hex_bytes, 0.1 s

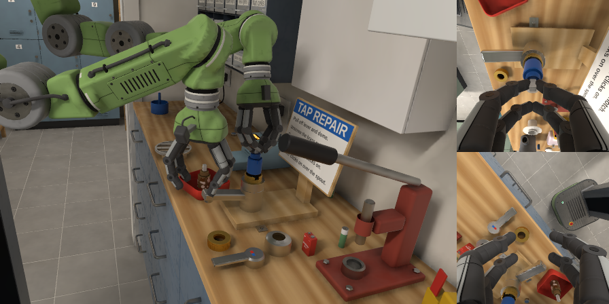R -36 315 592, 0 100 0, -96 0 29, 48, tips 18 -32 147, 18 32 146, -18 32 147, -18 -32 146. L 89 292 734, 10 96 -28, 94 0 35, 3, tips 18 9 146, 18 -10 147, -18 -5 145, -18 5 145. Base. Camera 477, 2 39 92, 100 -6 0

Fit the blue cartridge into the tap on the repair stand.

8008008008008008009EA800800800800800800800800800800800800807800814800800800FFF800800800800800800800800800800800800800800800
